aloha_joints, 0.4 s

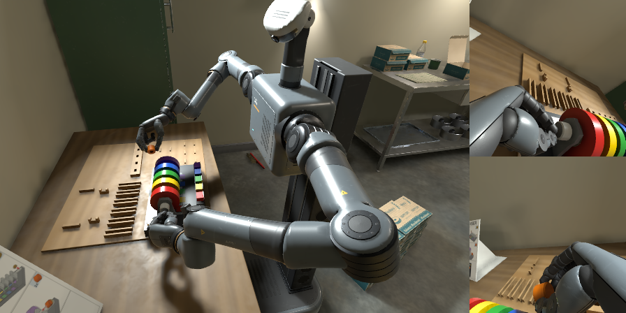R joints 17 94 -39 139 32 -13 110, 492 -124 164, 5 78 -62, 100 -2 6, 19, tips 16 28 123, 25 63 125, 6 63 124, -14 43 56. L joints 21 93 -44 129 146 -13 17, 452 140 81, -14 -93 -33, -96 6 26, 0, tips 17 -42 123, 24 -53 124, 6 -50 124, -13 -41 61. Torso joints 636. Base. Camera 394 718 673, -20 -80 -56, -97 23 2
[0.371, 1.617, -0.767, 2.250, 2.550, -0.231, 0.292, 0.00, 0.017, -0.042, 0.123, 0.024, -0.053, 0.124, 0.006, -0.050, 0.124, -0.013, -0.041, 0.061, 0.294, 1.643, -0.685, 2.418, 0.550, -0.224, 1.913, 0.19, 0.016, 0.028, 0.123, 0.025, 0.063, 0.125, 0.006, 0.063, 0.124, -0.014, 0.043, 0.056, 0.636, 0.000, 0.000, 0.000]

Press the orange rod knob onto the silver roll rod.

[0.373, 1.618, -0.767, 2.250, 2.550, -0.231, 0.293, 0.00, 0.017, -0.046, 0.122, 0.024, -0.052, 0.123, 0.006, -0.049, 0.124, -0.013, -0.041, 0.061, -0.364, 1.608, -0.188, 2.431, 0.344, -0.083, 2.150, 0.04, 0.020, 0.053, 0.115, 0.024, 0.048, 0.120, 0.006, 0.053, 0.120, -0.013, 0.042, 0.057, 0.636, 0.000, 0.000, 0.000]
